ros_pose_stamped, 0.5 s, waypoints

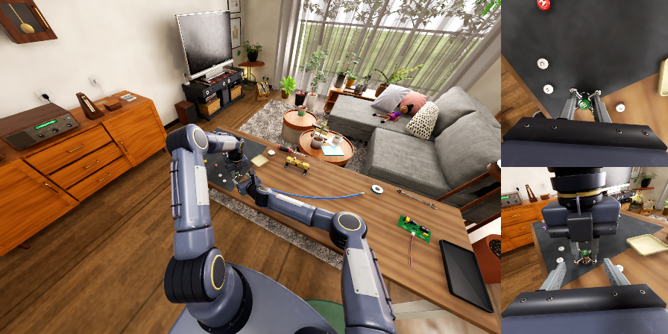R 514 390 55, 45 80 -41, 87 -49 0, 72. L 542 436 28, -1 0 -100, 84 -54 0, 29. Camera 44 73 736, 60 33 -72, 50 -87 2
right_pose: {position: {x: 0.5140, y: 0.3902, z: 0.0547}, orientation: {x: -0.724, y: -0.424, z: -0.470, w: 0.274}}
right_gripper: {position: 0.0720}
left_pose: {position: {x: 0.5421, y: 0.4355, z: 0.0275}, orientation: {x: -0.876, y: -0.482, z: 0.003, w: 0.001}}
left_gripper: {position: 0.0292}

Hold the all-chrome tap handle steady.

right_pose: {position: {x: 0.5140, y: 0.3904, z: 0.0542}, orientation: {x: -0.724, y: -0.425, z: -0.470, w: 0.274}}
left_pose: {position: {x: 0.5375, y: 0.4326, z: 0.0164}, orientation: {x: -0.863, y: -0.506, z: 0.004, w: -0.001}}
left_gripper: {position: 0.0392}
